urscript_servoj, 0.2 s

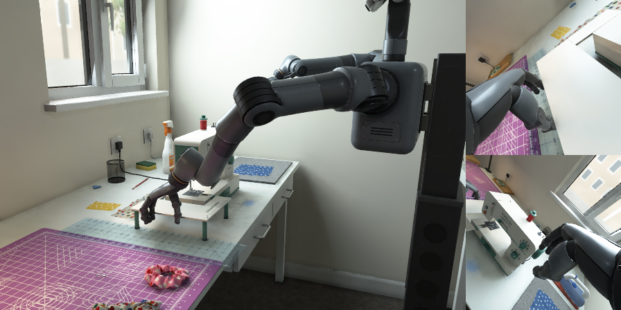R joints 70 98 -65 123 88 -38 20, 588 -250 379, 16 8 -98, 86 48 18, 39, tips 17 19 124, 26 74 125, 6 75 125, -13 40 67. L joints 67 67 -106 89 34 -35 95, 645 335 70, -1 1 -100, -97 -25 1, 72, tips 17 -2 124, 28 -90 125, 6 -91 124, -17 -91 121. Torso joints 699. Base. Camera -89 1225 549, 47 -85 -23, -88 -48 1
servoj([1.2159, 1.7087, -1.1414, 2.1482, 1.5320, -0.6690, 0.3458]) # right
rq_move(152) # right
set_thumb([0.017, 0.019, 0.124]) # right
set_index([0.026, 0.074, 0.125]) # right
set_middle([0.006, 0.075, 0.125]) # right
set_ring([-0.013, 0.040, 0.067]) # right
servoj([1.1694, 1.1611, -1.8497, 1.5533, 0.5898, -0.6024, 1.6624]) # left
rq_move(64) # left
set_thumb([0.017, -0.002, 0.124]) # left
set_index([0.028, -0.090, 0.125]) # left
set_middle([0.006, -0.091, 0.124]) # left
set_ring([-0.017, -0.091, 0.121]) # left
set_torso([0.699])
set_base([0.000, 0.000, 0.0000])

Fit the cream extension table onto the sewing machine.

servoj([1.2156, 1.7089, -1.1415, 2.1477, 1.5328, -0.6686, 0.3447]) # right
set_middle([0.006, 0.074, 0.125]) # right
servoj([1.1704, 1.1492, -1.8455, 1.5535, 0.5896, -0.6133, 1.6652]) # left
rq_move(65) # left
set_middle([0.006, -0.090, 0.124]) # left
set_base([0.000, 0.000, 0.0001])
